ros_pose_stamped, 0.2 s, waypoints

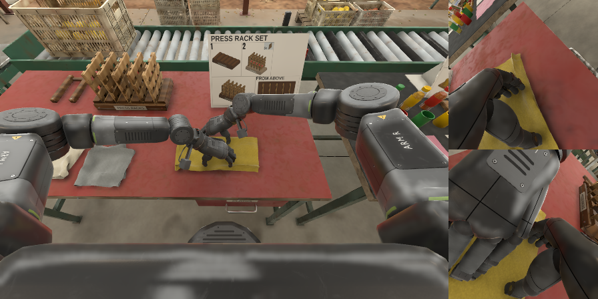R 470 33 824, 0 0 -100, -3 100 0, 80, tips 15 -1 124, 21 94 126, 4 94 125, -13 94 122, -28 96 107. L 369 25 824, 0 0 -100, -2 100 0, 80, tips 15 1 124, 21 -94 126, 4 -94 125, -13 -94 122, -28 -96 107. Base. Head 0 57. Camera 69 1 1415, 53 0 -85, 0 -100 0
right_pose: {position: {x: 0.4700, y: 0.0329, z: 0.8236}, orientation: {x: 0.013, y: -1.000, z: 0.002, w: 0.002}}
right_gripper: {position: 0.0796}
right_thumb: {thumb_x: 0.0150, thumb_y: -0.0005, thumb_z: 0.1243}
right_index: {index_x: 0.0210, index_y: 0.0939, index_z: 0.1255}
right_middle: {middle_x: 0.0042, middle_y: 0.0943, middle_z: 0.1251}
right_ring: {ring_x: -0.0126, ring_y: 0.0944, ring_z: 0.1216}
right_little: {little_x: -0.0276, little_y: 0.0957, little_z: 0.1067}
left_pose: {position: {x: 0.3690, y: 0.0250, z: 0.8238}, orientation: {x: 0.012, y: -1.000, z: 0.000, w: 0.002}}
left_gripper: {position: 0.0798}
left_thumb: {thumb_x: 0.0150, thumb_y: 0.0009, thumb_z: 0.1241}
left_index: {index_x: 0.0207, index_y: -0.0938, index_z: 0.1256}
left_middle: {middle_x: 0.0041, middle_y: -0.0941, middle_z: 0.1252}
left_ring: {ring_x: -0.0126, ring_y: -0.0944, ring_z: 0.1218}
left_little: {little_x: -0.0275, little_y: -0.0959, little_z: 0.1066}
base: {forward: 0.0000, left: 0.0000, turn_left: 0.000}
head: {pan: 0.001, tilt: 1.002}

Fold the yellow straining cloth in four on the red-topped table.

right_pose: {position: {x: 0.4700, y: 0.0334, z: 0.8194}, orientation: {x: 0.013, y: -1.000, z: 0.002, w: 0.002}}
right_thumb: {thumb_x: 0.0151, thumb_y: -0.0004, thumb_z: 0.1243}
right_index: {index_x: 0.0210, index_y: 0.0941, index_z: 0.1255}
right_middle: {middle_x: 0.0043, middle_y: 0.0944, middle_z: 0.1251}
right_ring: {ring_x: -0.0126, ring_y: 0.0946, ring_z: 0.1216}
left_pose: {position: {x: 0.3690, y: 0.0244, z: 0.8198}, orientation: {x: 0.012, y: -1.000, z: 0.000, w: 0.002}}
left_thumb: {thumb_x: 0.0150, thumb_y: 0.0008, thumb_z: 0.1242}
left_index: {index_x: 0.0206, index_y: -0.0939, index_z: 0.1256}
left_middle: {middle_x: 0.0042, middle_y: -0.0942, middle_z: 0.1252}
left_ring: {ring_x: -0.0125, ring_y: -0.0945, ring_z: 0.1217}
left_little: {little_x: -0.0275, little_y: -0.0961, little_z: 0.1066}
base: {forward: 0.0000, left: 0.0002, turn_left: 0.000}
head: {pan: 0.004, tilt: 1.001}
